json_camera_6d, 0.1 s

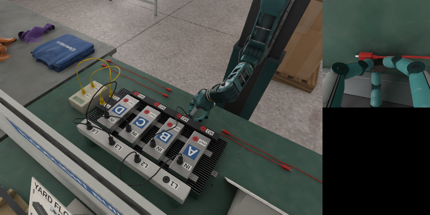R 147 49 963, -39 68 61, 30 73 -62, 20, tips 0 -15 152, 20 11 152, -15 9 153. Base. Camera 769, 3 -67 -74
{"arm": {"position": [0.147, 0.049, 0.963], "rotation": [0.869, 0.057, 0.491, 0.301, 0.726, -0.618], "gripper": 0.020, "thumb": [0.000, -0.015, 0.152], "index": [0.020, 0.011, 0.152], "middle": [-0.015, 0.009, 0.153]}, "base": [0.000, 0.000, 0.000]}

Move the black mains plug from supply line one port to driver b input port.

{"arm": {"position": [0.148, 0.055, 0.967], "rotation": [0.874, 0.051, 0.483, 0.305, 0.717, -0.627], "gripper": 0.000, "thumb": [0.000, -0.006, 0.148], "index": [0.007, 0.004, 0.146], "middle": [-0.001, 0.000, 0.145]}, "base": [0.000, 0.000, 0.000]}
